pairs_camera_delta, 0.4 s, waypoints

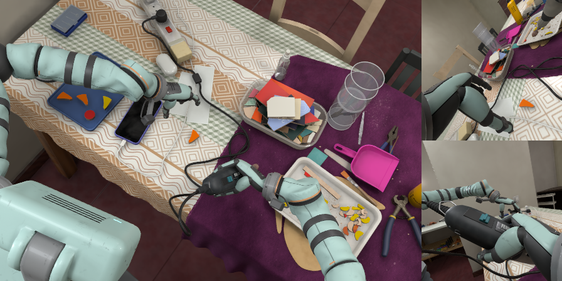R 9 95 1055, -91 37 21, -33 -92 20, 13, tips 12 14 106, 21 47 104, 5 32 91. L -72 -80 1174, 2 42 90, -91 37 -15, 51, tips 13 4 104, 13 -81 105, 5 -37 62. Base. Camera 1155, 7 -44 -90

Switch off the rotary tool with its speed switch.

R: position x=+27 y=-31 z=+7 rotation rx=+16.9 ry=+3.2 rz=+4.8 grip=-13 thumb thumb_x=+3 thumb_y=+15 thumb_z=-1 index index_x=-4 index_y=-14 index_z=-6 middle middle_x=+1 middle_y=-3 middle_z=-4 | L: position x=+37 y=+43 z=-38 rotation rx=+1.0 ry=+18.9 rz=+9.4 grip=-26 thumb thumb_x=+0 thumb_y=-13 thumb_z=+1 index index_x=+0 index_y=+14 index_z=+0 middle middle_x=+0 middle_y=+0 middle_z=-1 | base forward=+0 left=+0 turn_left=+0.0
